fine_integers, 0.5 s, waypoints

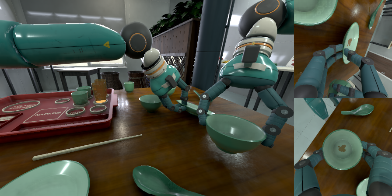R 379 -169 824, -39 31 -87, 63 78 0, 81, tips 0 -51 145, 12 49 147, -12 46 147. L 524 -115 808, 27 -59 -76, 32 -69 65, 0, tips 0 8 145, 12 -6 146, -12 -6 146. Base. Head 0 21. Camera 190 0 957, 94 0 -35, 0 -100 0
37879,-16868,82432,-8777,-24877,-2294,8108,0,-5098,14537,1151,4856,14662,-1152,4583,14675,52421,-11470,80820,23875,5265,1835,0,0,816,14518,1152,-621,14573,-1151,-576,14616,0,0,0,-16,3592

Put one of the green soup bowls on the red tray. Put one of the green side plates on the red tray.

37873,-16838,82511,-8803,-24870,-2330,6668,0,-3741,14543,1151,3253,14565,-1151,3179,14578,53000,-5775,91500,23018,8754,3150,0,0,-2307,12413,1152,1729,13255,-1152,1879,13190,2,7,-1,-26,3592
